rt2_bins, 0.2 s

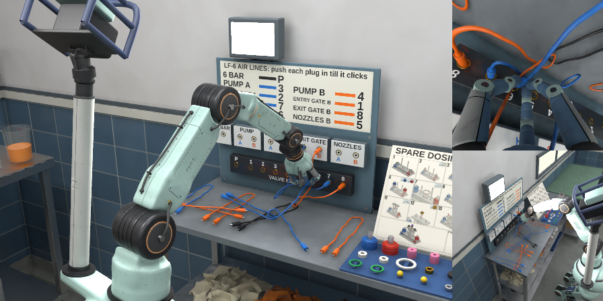R 678 40 968, 55 12 -83, -21 98 0, 5, tips 0 -21 145, 3 2 146, -6 1 147. Base. Camera -728 -995 1677, 67 67 -32, 70 -71 -3

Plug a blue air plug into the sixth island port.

0 130 127 128 127 129 135 209 128 128 128 128 128 128 128 128 128 128 128 128
